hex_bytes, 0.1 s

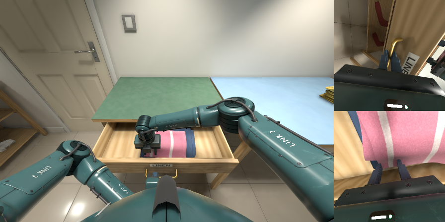R -82 538 300, 1 100 3, 100 -1 0, 41. L -53 571 198, -1 63 78, -1 -78 63, 10. Base. Head 0 41. Camera 593, 0 66 75, 100 0 0

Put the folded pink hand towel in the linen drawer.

80280281A8008008009F6800800800800800800FFF800800800800800
